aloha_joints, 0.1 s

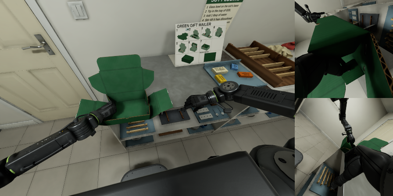R joints 66 88 -93 109 148 -51 -103, 366 -287 52, 10 35 -93, 6 93 36, 60, tips 13 -11 103, 13 88 104, 5 36 62, -8 34 56, -18 33 50. L joints 32 57 -65 124 -5 -26 -14, 493 111 50, 92 1 -39, 0 100 1, 0, tips 18 -33 104, 14 -42 104, 5 -38 53, -9 -36 47, -19 -35 43. Torso joints 710. Base. Head -12 52. Camera 124 -17 533, 60 -13 -79, -21 -98 0
[0.551, 0.989, -1.129, 2.170, -0.095, -0.462, -0.253, 0.00, 0.018, -0.033, 0.104, 0.014, -0.042, 0.104, 0.005, -0.038, 0.053, -0.009, -0.036, 0.047, -0.019, -0.035, 0.043, 1.150, 1.542, -1.628, 1.910, 2.581, -0.895, -1.804, 0.75, 0.013, -0.011, 0.103, 0.013, 0.088, 0.104, 0.005, 0.036, 0.062, -0.008, 0.034, 0.056, -0.018, 0.033, 0.050, 0.710, 0.000, 0.000, 0.000, -0.209, 0.906]

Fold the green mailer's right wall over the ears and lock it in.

[0.540, 0.983, -1.122, 2.158, -0.109, -0.450, -0.247, 0.00, 0.023, -0.071, 0.080, 0.023, -0.009, 0.078, 0.005, -0.038, 0.053, -0.009, -0.036, 0.047, -0.018, -0.035, 0.043, 1.125, 1.551, -1.627, 2.146, 2.454, -0.704, -1.631, 0.75, 0.013, -0.010, 0.103, 0.013, 0.089, 0.104, 0.005, 0.036, 0.062, -0.008, 0.034, 0.056, -0.017, 0.033, 0.050, 0.710, 0.000, 0.000, 0.000, -0.209, 0.906]
